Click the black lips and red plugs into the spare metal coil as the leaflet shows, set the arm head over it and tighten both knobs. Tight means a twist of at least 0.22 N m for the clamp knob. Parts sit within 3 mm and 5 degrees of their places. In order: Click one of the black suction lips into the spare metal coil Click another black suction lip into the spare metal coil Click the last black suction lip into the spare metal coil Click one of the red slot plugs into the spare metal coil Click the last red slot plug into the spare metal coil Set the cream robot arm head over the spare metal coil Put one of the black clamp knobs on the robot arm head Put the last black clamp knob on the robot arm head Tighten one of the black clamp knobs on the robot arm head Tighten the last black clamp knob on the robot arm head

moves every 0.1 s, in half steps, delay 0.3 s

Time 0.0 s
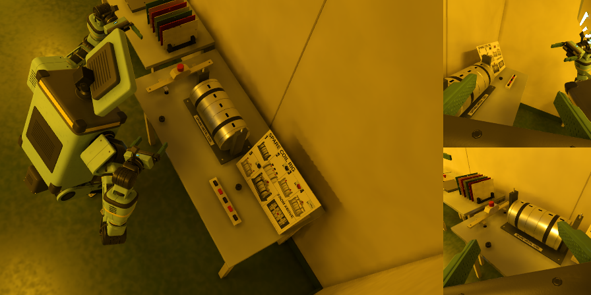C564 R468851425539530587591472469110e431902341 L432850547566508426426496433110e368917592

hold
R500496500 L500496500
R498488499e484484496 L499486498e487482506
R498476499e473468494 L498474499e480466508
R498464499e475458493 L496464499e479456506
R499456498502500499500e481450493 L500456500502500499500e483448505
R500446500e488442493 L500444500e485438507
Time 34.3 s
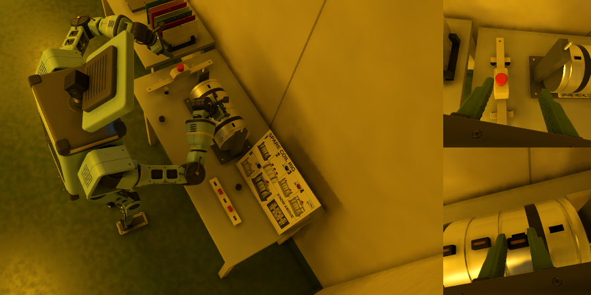C564 R549898492557576531548500412029e507874400 L475875562561577521533500406065e373859574

R500524500
R499528498
R502520499
hold
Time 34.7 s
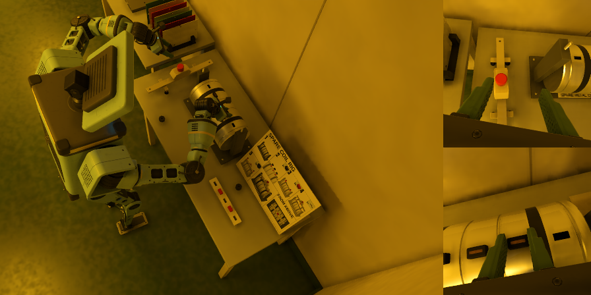C564 R550902493558575532548500412029e507875400 L475875562561577521533500406065e373859574

R502516499
hold
R502514499
R502506499
R502498499
hold
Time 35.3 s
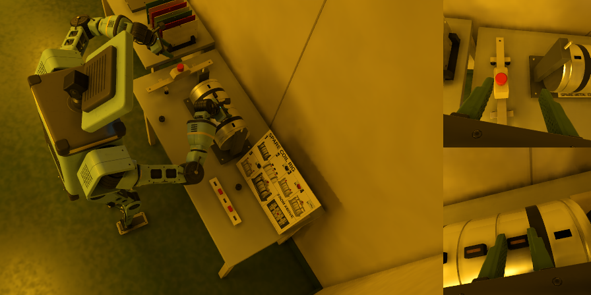C564 R551903493558575532548500412029e506875400 L475876562560577521533500406065e373859574

hold
R502496499
hold
R502496499498500501515
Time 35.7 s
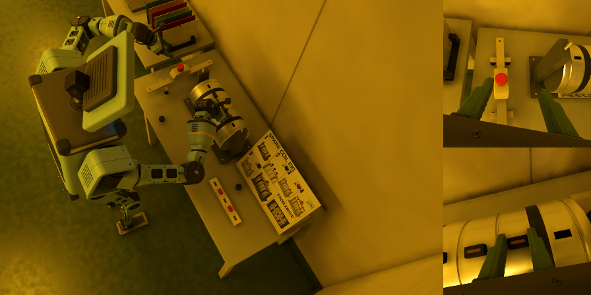C564 R551903493558575532548500412029e507875400 L475875562561577521533500406065e373859574

R502496499500500500513
hold
R498504499
R495500497
R484486488
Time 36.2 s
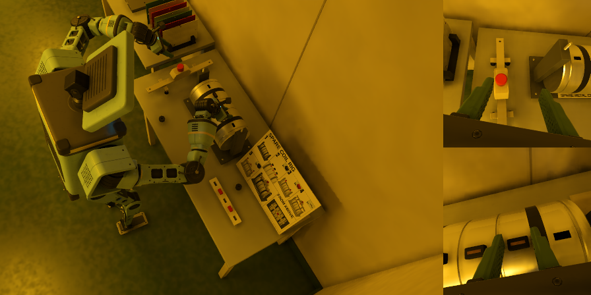C564 R551902493558575532548500412042e507875400 L475875562561577521533500406065e373859574

R470474476e502504479
R467480445e502512451
R473494416
R480506399
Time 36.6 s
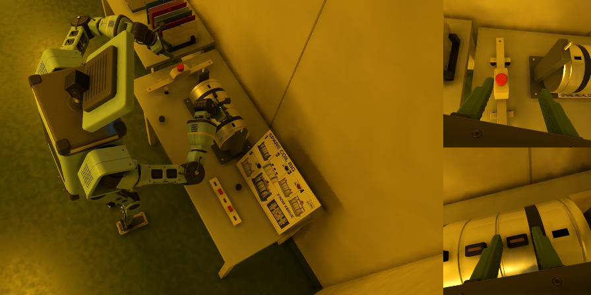C564 R549901492557575532548500412042e507875399 L475875562561577521533500406065e373859574

R483514396
R487522395
R490528399
R495540401499500502500
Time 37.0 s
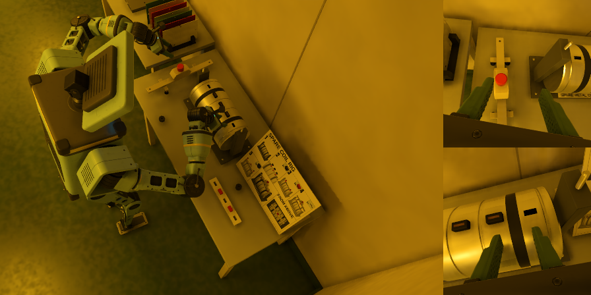C564 R543898476558575532548500412042e507877383 L475875562561577521533500406065e373859574

R501548408
R507556412
R509564418498500501500
R511570419
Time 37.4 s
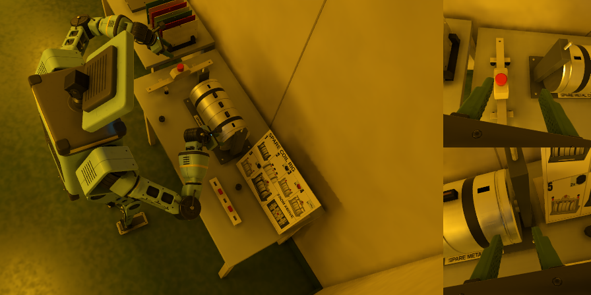C564 R541905453557575532548500412042e503878360 L475875562561577521533500406065e373859574

R512568423
R514570421501500502500
R512570423
R512568423499500502500
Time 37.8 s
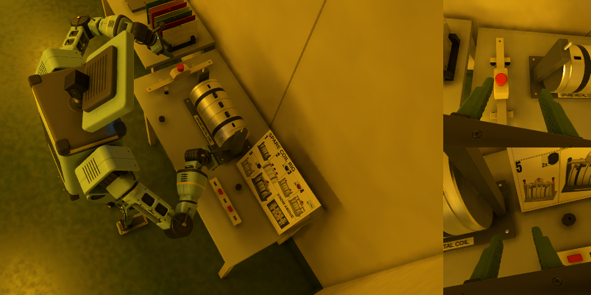C564 R543918435557576531548500412042e496875342 L475875562561577521533500406065e373859574

R511564428
R509552441
R506538458
R504520478
